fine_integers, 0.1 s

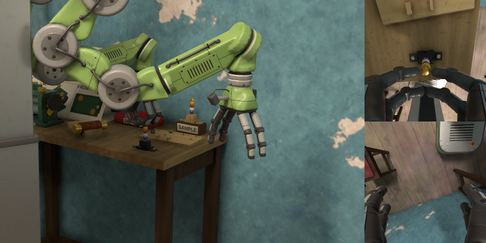R 347 -370 981, 0 0 -100, 0 100 0, 126, tips 18 -74 147, 18 74 147, -18 74 147, -18 -74 147. L 418 158 899, -1 1 -100, 26 -97 -1, 16, tips 18 16 130, 18 -16 131, -18 -9 131, -18 10 130. Base. Camera -628 -1428 1395, 59 77 -24, 80 -60 3
34699,-37015,98127,-5,-31408,-2,12610,1842,-7384,14667,1842,7366,14673,-1842,7366,14673,-1842,-7365,14673,41827,15797,89948,-31081,-4072,72,1565,1841,1578,13044,1842,-1587,13052,-1842,-900,13063,-1842,1029,13040,0,0,0

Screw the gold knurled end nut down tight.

34713,-37015,98117,-4,-31414,1,12610,1842,-7381,14668,1842,7362,14674,-1842,7362,14674,-1842,-7362,14674,42257,15051,89992,-29025,-11853,112,1932,1840,1833,13042,1842,-1687,13052,-1842,-1747,13091,-1842,1770,13068,10,-15,-2
